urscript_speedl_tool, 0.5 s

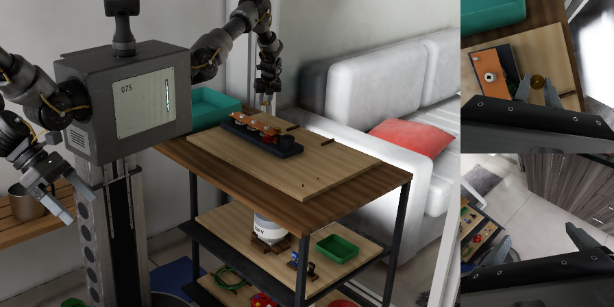R -312 576 936, 68 71 -18, -11 -15 -98, 110. L 156 805 2180, -7 94 34, 98 0 20, 27. Base. Camera 943, 0 44 90, 100 0 0

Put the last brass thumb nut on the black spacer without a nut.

speedl(in_tool([0.000, 0.000, 0.000, 0.00, 0.00, 0.00]), a=5) # right
rq_move(0) # right
speedl(in_tool([0.028, -0.223, 0.001, -0.03, 0.00, 0.07]), a=5) # left
rq_move(255) # left
set_base([0.000, 0.000, 0.000])
